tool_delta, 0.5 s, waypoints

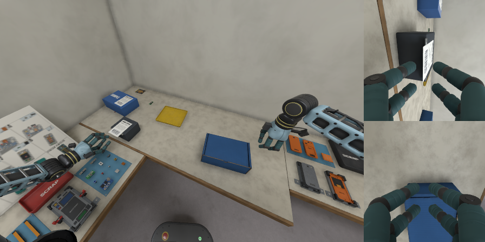R 377 467 306, 0 100 0, -31 0 -95, 12, tips 19 -14 131, 19 14 131, -19 14 131, -19 -14 131. L -412 533 382, 46 25 85, 12 -97 23, 23, tips 19 20 131, 19 -20 132, -19 -20 131, -19 20 131. Base. Head 3 46. Camera 622, 0 72 70, 100 0 0

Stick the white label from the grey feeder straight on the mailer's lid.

R500500500500500500499t500500500i500500500m500500500r500500500 L501499545500500500489t500495499i500507499m500507499r500494499 B500500500 E501501
